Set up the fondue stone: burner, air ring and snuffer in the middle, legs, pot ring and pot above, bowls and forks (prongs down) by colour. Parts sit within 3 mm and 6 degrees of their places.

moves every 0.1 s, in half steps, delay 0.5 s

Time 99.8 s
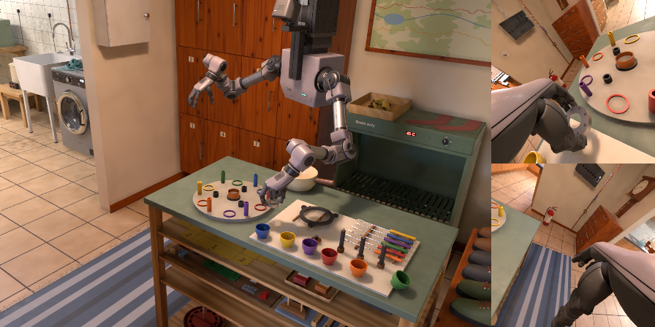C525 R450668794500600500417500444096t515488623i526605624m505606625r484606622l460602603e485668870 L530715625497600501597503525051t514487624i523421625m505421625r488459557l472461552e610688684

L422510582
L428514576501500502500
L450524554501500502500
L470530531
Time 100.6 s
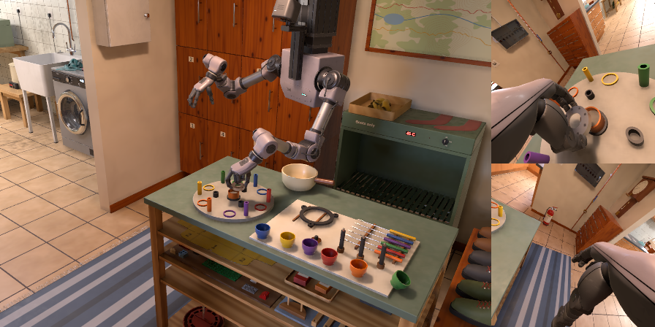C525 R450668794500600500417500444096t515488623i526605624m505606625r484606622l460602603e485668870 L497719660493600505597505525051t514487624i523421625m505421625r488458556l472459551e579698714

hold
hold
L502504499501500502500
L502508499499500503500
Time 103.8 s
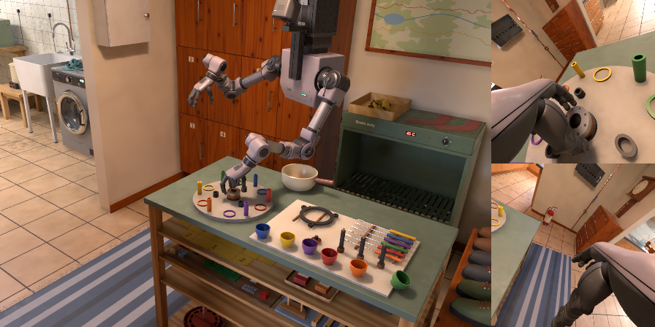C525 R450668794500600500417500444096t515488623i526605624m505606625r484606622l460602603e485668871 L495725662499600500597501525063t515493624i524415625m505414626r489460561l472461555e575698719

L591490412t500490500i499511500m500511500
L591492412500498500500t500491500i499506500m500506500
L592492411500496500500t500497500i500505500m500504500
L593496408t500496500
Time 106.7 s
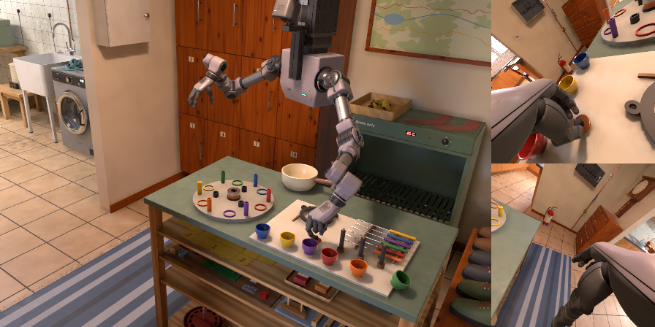C525 R450668794500600500417500444096t515488623i526605624m505606625r484606622l460602603e485668871 L574730584500600500594500533017t515469624i522437625m505438625r489460566l473463560e615667667

Lt501495498i500502499m500502498r500500499l500500499
Lt501490496i500503498m500504497r500500497l500500498
Lt501488496i500505498m500505497l500500497
L500496500r500500497
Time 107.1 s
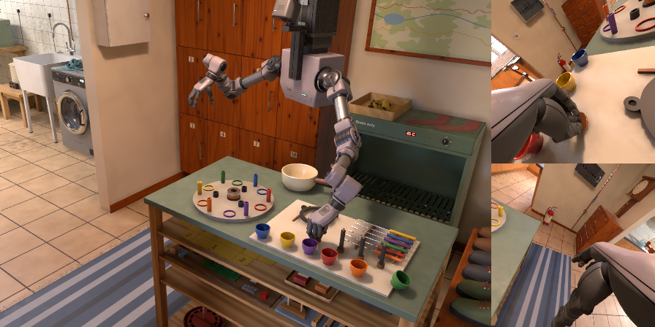C525 R450668794500600500417500444096t515488623i526605624m505606625r484606622l460602603e485668871 L574732584500600500594500533008t515466625i521441625m505444626r489460566l473463560e614667667

L495480503t501491497r500500497l500500498
L488462510i500506498r500500497l500500498
L464466536r500500497l500500498
L436478563
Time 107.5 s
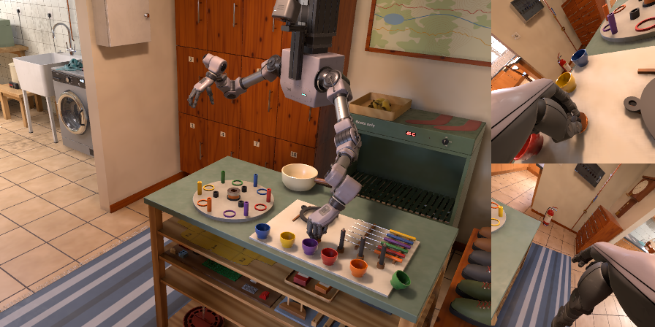C525 R450668794500600500417500444096t515488623i526605624m505606625r484606622l460602603e485668871 L574732584500600500594500533006t515464624i521442625m505444625r489460564l473463558e614667667

L418486582r500499497l500499498
L411484587
L410484585
L409486588r500499498l500499498
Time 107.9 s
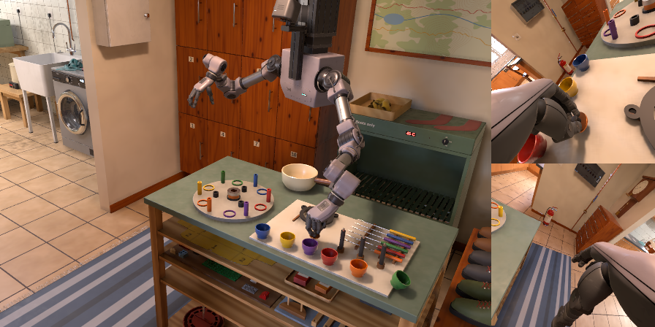C525 R450668793500600500417500444096t515488623i526605624m505606625r484606622l460602603e485668871 L570726587500600499594500533006t515464624i521442625m505445625r489460560l473463555e621670669

L411486587
L411486587
L410486585
L412486584r500499500l500499499
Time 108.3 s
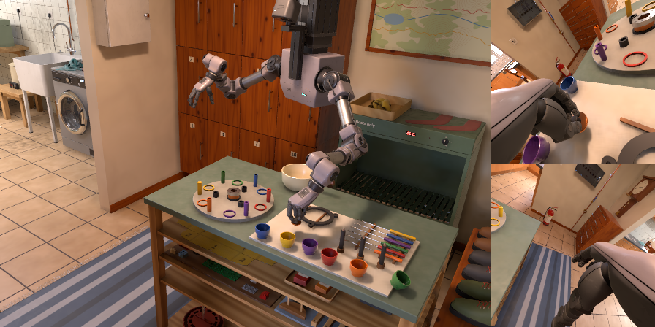C525 R450668794500600500417500444096t515488623i526605624m505606625r484606622l460602603e485668870 L552723606500600499594500533006t515464624i521442625m505445625r488459558l473462553e623680677

L409484588
L411486587
L411486587
L409484588
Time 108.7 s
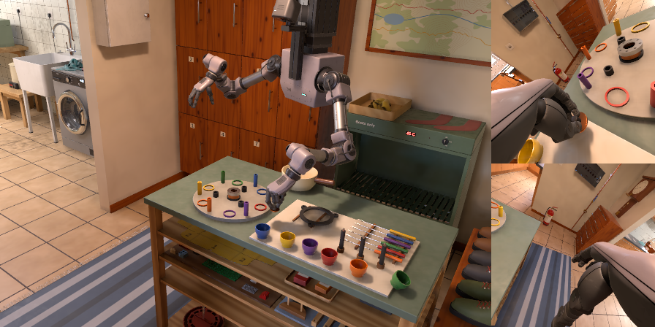C525 R450668794500600500417500444096t515488623i526605624m505606625r484606622l460602603e485668870 L532720624500600499594500534006t515464624i521442625m505445625r488458556l472461551e611690687

L413486583
L420490576
L443504556
L465518537
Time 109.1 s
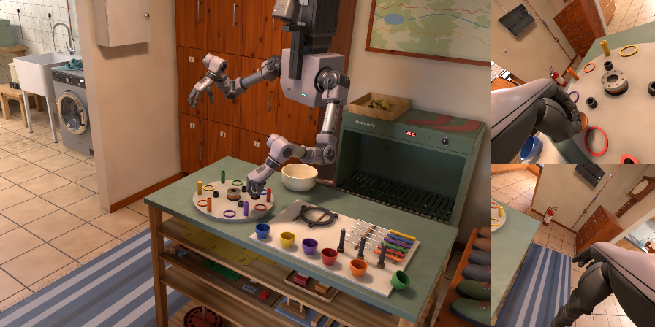C525 R450668794500600500417500444096t515488623i526605624m505606625r484606622l460602603e485668870 L513717643500600500594500534006t515464624i521442625m505445625r488457556l472460551e590697702

L484516515
L495510503
hold
hold
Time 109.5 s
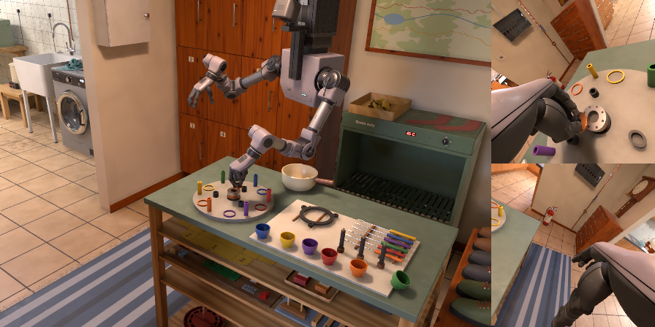C525 R450668794500600500417500444096t515488623i526605624m505606625r484606622l460602603e485668870 L496715659500600500594500533006t515464624i521442625m505445625r488457556l472460550e573697718

hold
hold
L503504501502500499500
L506506501
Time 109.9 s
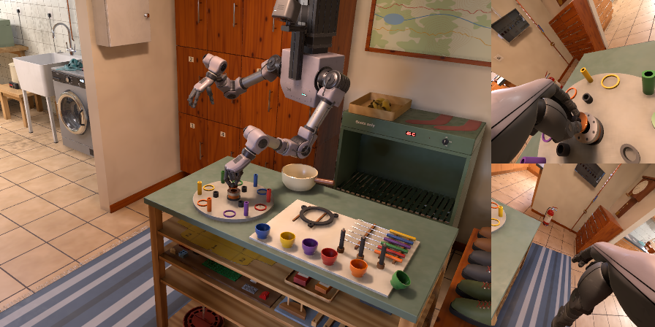C525 R450668794500600500417500444096t515488623i526605624m505606625r484606622l460602603e485668870 L494718661500600500594500533006t515464624i521442625m505445625r488457556l472460550e572697720

L504508499
L502506499
L500506500
L500508500
L500510500
L500508500
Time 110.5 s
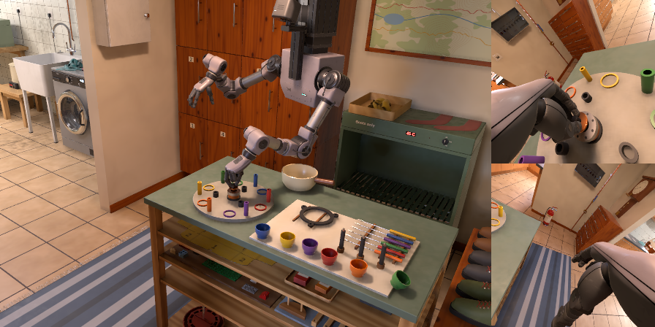C525 R450668794500600500417500444096t515488623i526605624m505606625r484606622l460602603e485668871 L495719662501600500594499533006t515464624i521442625m505445625r488457556l472460550e572697720

L500508500
L500506500
L500504500
hold
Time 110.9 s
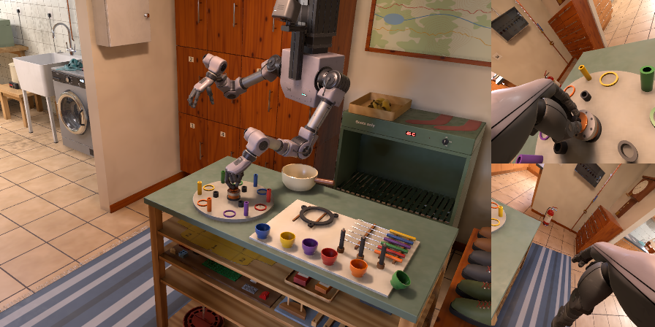C525 R450668794500600500417500444096t515488623i526605624m505606625r484606622l460602603e485668871 L495720661501600500594499533006t515464624i521442625m505445625r488457556l472460550e573697720

hold
hold
L500500500502498499500t500496499i500503499m500502499
Lt500501500i500501500m500501500
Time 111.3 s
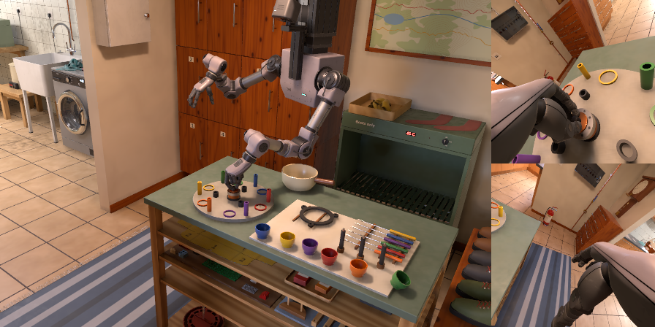C525 R450668794500600500417500444096t515488623i526605624m505606625r484606622l460602603e485668871 L495722661501600500594499533006t515464624i521442625m505445625r488457556l472460550e573698720

L500500500500498500500i500499500m500499500
hold
Lt500500499i500498500m500498500
Lt500501500
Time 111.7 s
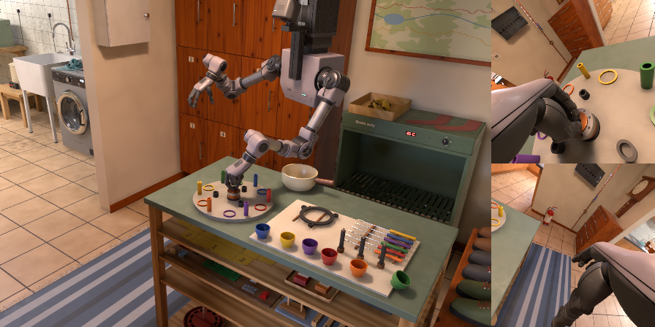C525 R450668794500600500417500444096t515488623i526605624m505606625r484606622l460602603e485668871 L495722661501600500594499533006t515464624i521442625m505445625r488457556l472460550e573698720

Lt500503500i500496500m500496500
Li500497500m500497500
Lm500495500r500501504l500501503
L500500500500502500500r500502506l500501504
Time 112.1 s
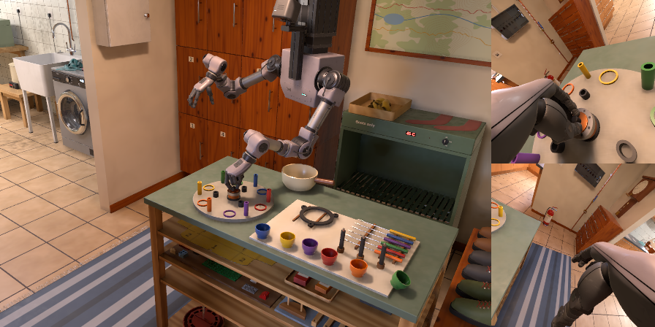C525 R450668794500600500417500444096t515488623i526605624m505606625r484606622l460602603e485668871 L495722661501600501594499535009t515466624i522440625m505443625r488457556l472460550e573698720

L498496501r500503507l500501504
L500476500498502501500t500501501m500499500r500501505l500501505
L504456495t500503501i500498500m500497500r500500504l500501504
L524456475500502500500t500504500i500496500m500496500l500501504
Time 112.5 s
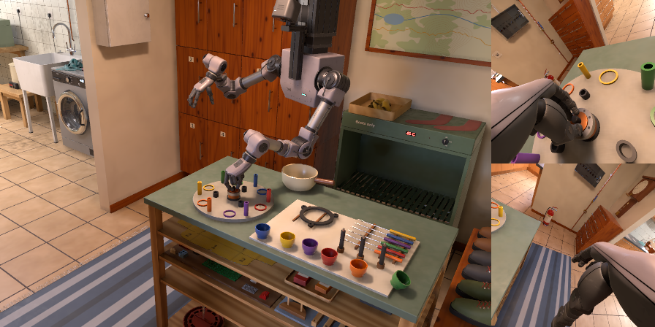C525 R450668794500600500417500444096t515488623i526605624m505606625r484606622l460602603e485668871 L495722661501600501594499535016t515469624i522437625m505439625r488458557l472460551e573698720

L548464449502506499500t500503500
L570474428500508500500
L582480418500508500500
L587482414500508500500
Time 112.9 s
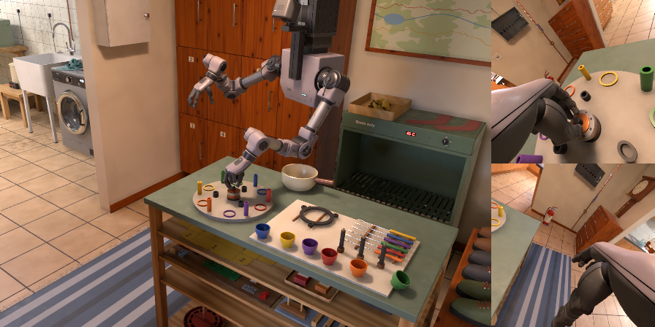C525 R450668794500600500417500444096t515488623i526605624m505606625r484606622l460602603e485668871 L495717661500600500594500533019t515470624i522436625m505436625r489460565l473462557e572697720

L588482412500510500500
L581482419500510500500
L568484429500508500500
L553490446
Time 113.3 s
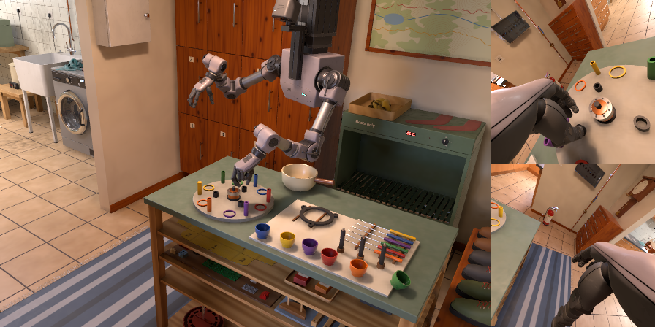C525 R450668794500600500417500444096t515488623i526605624m505606625r484606622l460602603e485667871 L509711647500600500596500528025t515473624i522433625m505433625r489459566l473462560e585696703

L536494464501502502500
L520496482
hold
hold
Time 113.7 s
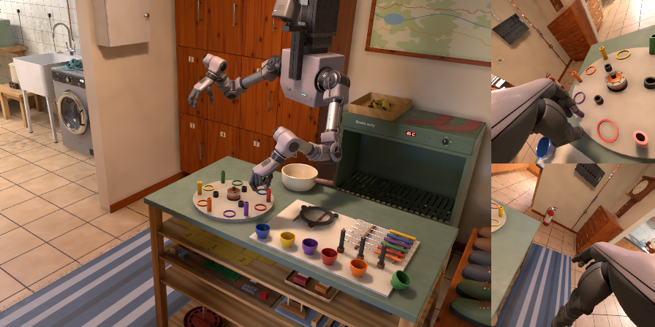C525 R450668794500600500417500444096t515488623i526605624m505606625r484606622l460602603e485667871 L526707630501600500598499522025t515473624i522433625m505433625r489459566l473462560e605688685

hold
hold
B498507500
B493520501
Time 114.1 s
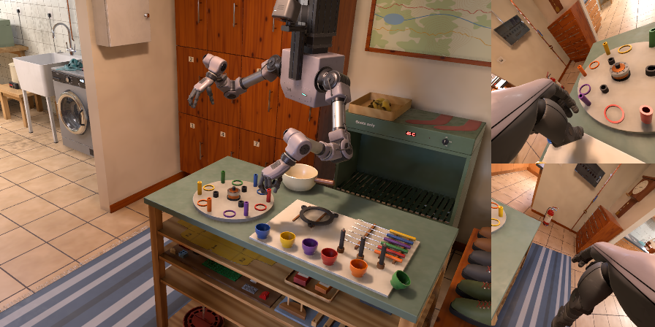C525 R450668794500600500417500444096t515488623i526605624m505606625r484606622l460602603e485668871 L531706625500600500598500521025t515473624i522433625m505433625r489459566l473462560e610685681

B488534502
B484545502
B482551501
B480555502
B480555502
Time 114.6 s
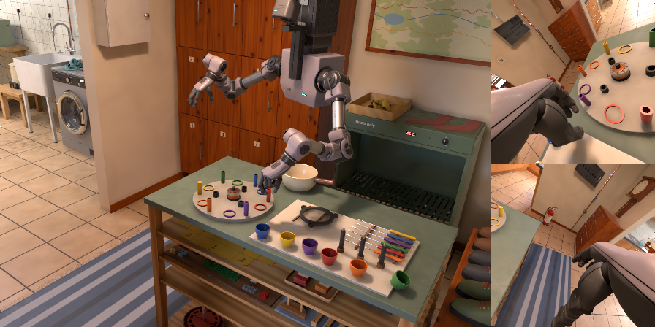C525 R451668793500600500417500444096t515488623i526605624m505606625r484606622l460602603e488667868 L532706624500600500598500521025t515473624i522433625m505433625r489459566l473462560e613685679

B482551502
B485543501
B488533501
B493519501
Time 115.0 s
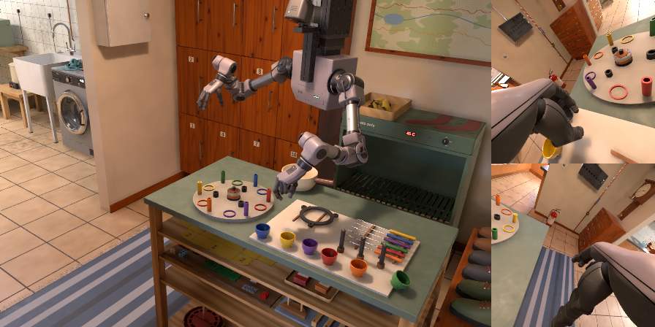C525 R469668779500600500417500444096t515488623i526605624m505606625r484606622l460602603e506668854 L551706611500600500598500521025t515473624i522433625m505433625r489459566l473462560e633685665

L497502502
hold
hold
hold
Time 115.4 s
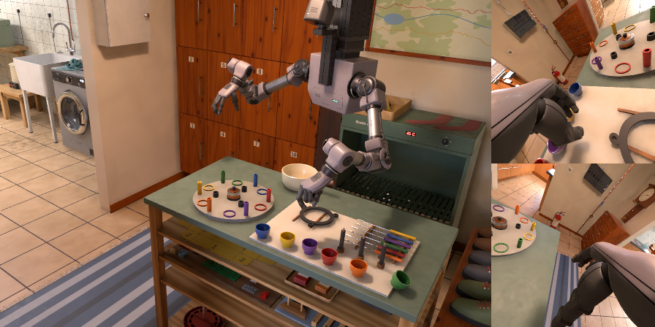C525 R487668765500600500418500443096t515488623i526605624m505606625r484606622l460602603e523668841 L570706597500600500598500522025t515473624i522433625m505433625r489459566l473462560e650685653

hold
hold
L517498482500502500500
L537496462500504500500
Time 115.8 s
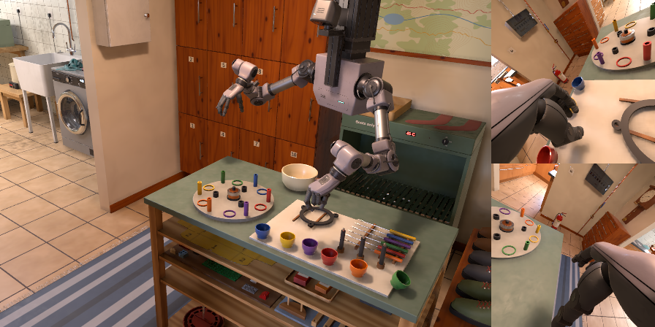C525 R489668763500600500418500443096t515488623i526605624m505606625r484606622l460602603e524668840 L573706595500600500598500522025t515473624i522433625m505433625r489459566l473462560e651685652

L562494438500506500500
L577494424500508500500
L588492412500510500500
L592490407500510500500
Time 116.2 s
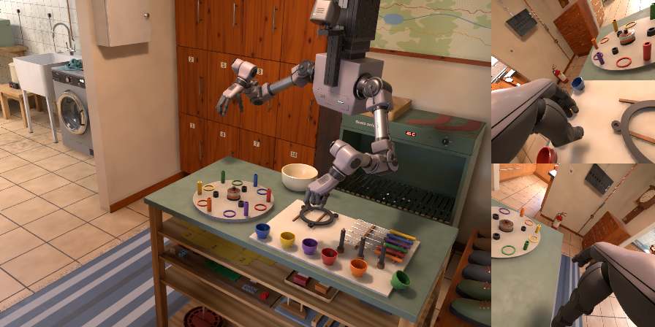C525 R489668763500600500418500443096t515488623i526605624m505606625r484606622l460602603e524668840 L573706595500600500598500522025t515473624i522433625m505433625r489459566l473462560e652684651

L588490412500510500500
L582494418500510500500
L563504435
L539516460499504498500
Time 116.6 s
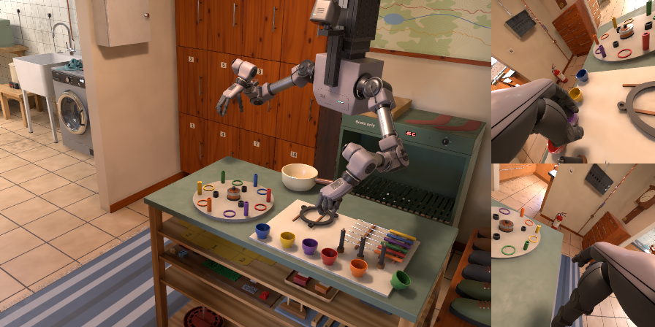C525 R489668763500600500418500443096t515488623i526605624m505606625r484606622l460602603e524667840 L588705581500600500599500516025t515473624i522433625m505433625r489459566l473462560e662673643

L520518482
L507510496
L500504500
L498502501500500500500
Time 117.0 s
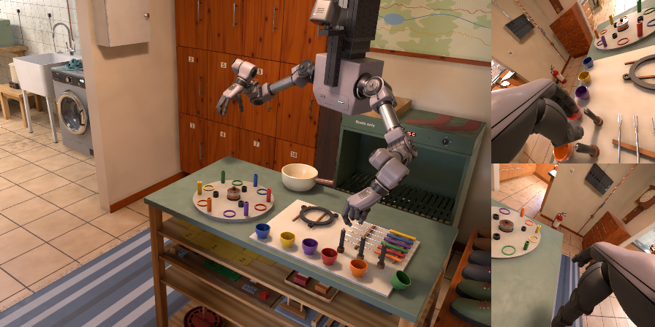C525 R489668763500600500418500443096t515488623i526605624m505606625r484606622l460602603e524668840 L606703562500600501600500509025t515473624i522433625m505433625r489459566l473462560e659662636

hold
hold
L500516500
L498534501498500501500
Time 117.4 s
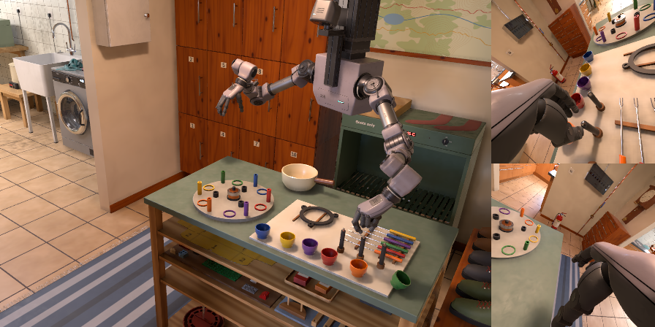C525 R489668763500600500418500443096t515488623i526605624m505606625r484606622l460602603e524668840 L610706558500600500600500508025t515473624i522433625m505433625r489459566l473462560e656660635

L497546502
L500548500t500498500i500501500m500501500
L499542498t500494500i500505500m500504500
L499532498m500504500
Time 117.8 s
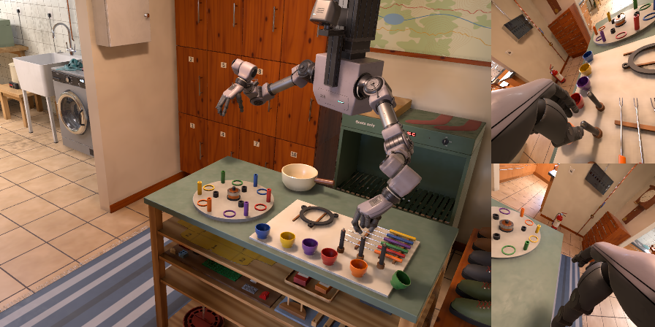C525 R489668763500600500418500443096t515488623i526605624m505606625r484606622l460602603e524668840 L610707558500600500600500508025t515473624i522433625m505433625r489459566l473462560e656661635

L500518500t500495500i500505500m500504500
L500508500t500496500i500505500m500504500
Lt500496500i500505500m500504500
Lt500498500i500505500m500505500
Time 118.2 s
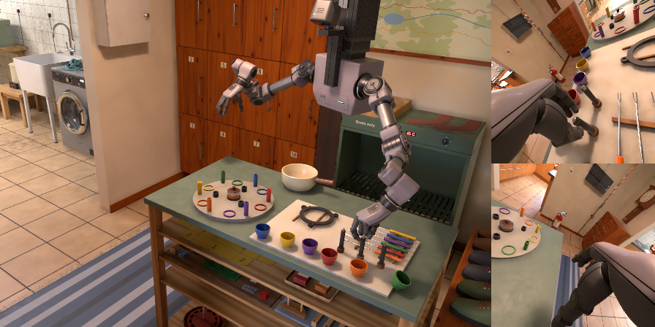C525 R489668763500600500418500443096t515488623i526605624m505606625r484606622l460602603e524668840 L610716559500600500600500508024t515472624i522433625m505433625r489459566l473462560e653662636

L500500500t501501500i500500499m500505500
Li500499499m500505500
Lt501494498i500503499m500500499
Lt500487496i499507499m500501498r500500498l500500498
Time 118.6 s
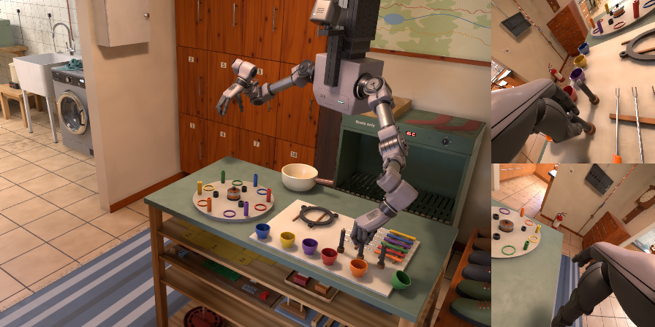C525 R489668763500600500418500443096t515488623i526605624m505606625r484606622l460602603e524668840 L610720559500600500600500508012t515466625i522440626m505439625r489459566l473462560e651663636

L500498500t500489497i499506499r500500497
L500478500m500504499l500500497
L499456503t502489497i499507498m500505498r500500497
L495446522500502500500t502488497i499508498r500500497l500500498
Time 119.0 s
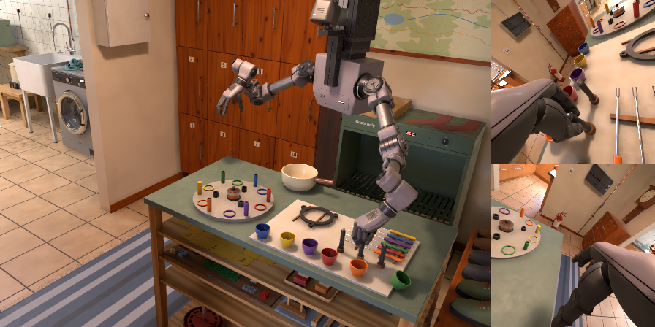C525 R489668763500600500418500443096t515488623i526605624m505606625r484606622l460602603e524668840 L610720558500600500600500508011t515468625i522440625m505444626r489459566l473462560e651663636

L486448552500504500500t502487496i499508497m500505497l500500498
L475454583500506500500t502486496i499509497m500506498r500499497l500500498
L462458603500508500500t502484495l500500498
L447472606503510501500i499510496m500506497r500499497l500499498
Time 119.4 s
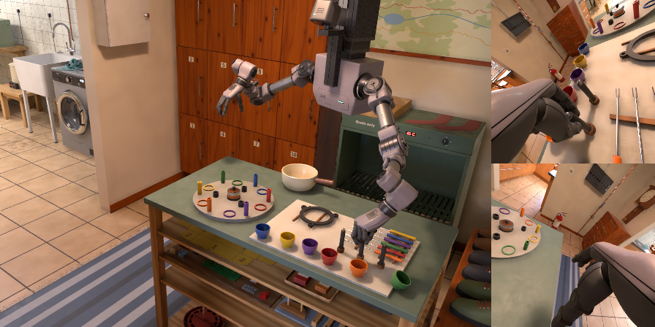C525 R489668763500600500418500443096t515488623i526605624m505606625r484606622l460602603e524668840 L609717559500600500600500508009t514465624i521441626m505442625r489459563l473462557e654663636

L431480603504510502500m500507497l500499498
L419488591501508502500r500499498l500499498
L408492586501508502500
L404496580501508502500
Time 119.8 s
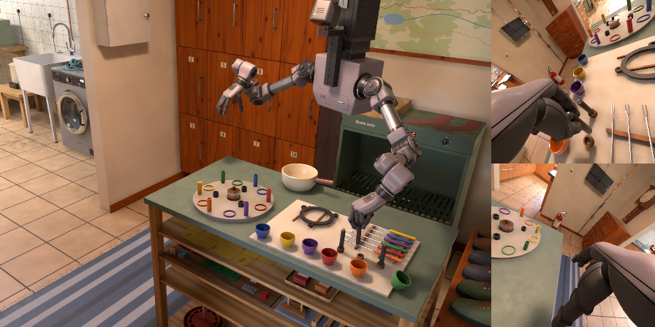C525 R489668763500600500418500443096t515488623i526605624m505606625r484606622l460602603e524668840 L606706572501600498600500504008t514465624i521442626m505443625r488459559l473462554e673665640

L401498579501510502500m500506497l500499499
L401500579502510499500
L400500577500508500500
L402498576500508500500
